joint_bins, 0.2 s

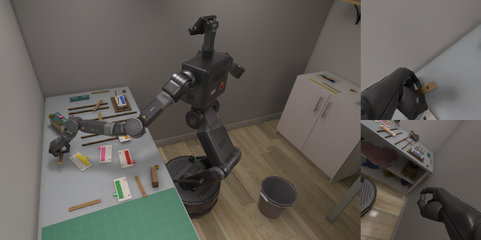R joints -11 57 27 118 88 -85 -35, 328 -380 967, 0 0 -100, 65 76 0, 0, tips 33 78 94, 29 110 121, 6 40 64, -10 38 58, -22 38 54. L joints 15 57 9 57 30 -58 33, 392 758 849, 1 1 -100, -51 -86 -2, 6, tips 17 -31 107, 18 -61 108, 6 -43 69, -10 -41 61, -21 -40 55. Torso joints 335. Base. Camera -623 1118 1811, 45 -66 -61, -80 -60 6

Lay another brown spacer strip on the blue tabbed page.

128 128 128 128 128 128 128 0 128 128 128 128 128 128 128 128 128 128 128 128 128 128 128 122 130 131 146 126 115 137 8 128 128 128 128 128 128 128 128 128 128 128 128 128 128 128 128 128 128 128
